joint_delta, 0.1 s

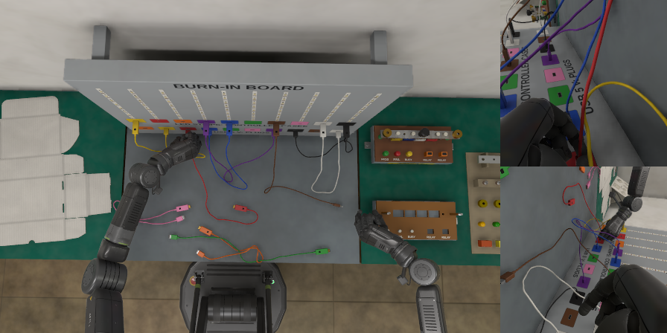R joints -30 65 19 102 123 -43 -136, 407 -424 163, 81 0 -59, 0 100 0, 16, tips 15 25 124, 15 69 125, 6 43 74, -10 40 66, -21 39 59. L joints 40 21 -38 60 78 -34 -114, 657 137 73, 80 0 -60, 0 100 0, 0, tips 18 -38 105, 19 -52 107, 6 -44 73, -10 -41 65, -21 -39 58. Torso joints 382. Base. Camera 403 -62 1275, 13 -1 -99, 1 -100 1

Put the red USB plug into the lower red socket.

R502501497499500500500500t500500500i500500500m500500500r500500500l500500499 L513489505471512500477501t502484491i504516489m500500497r500500497l501500497 B500500500
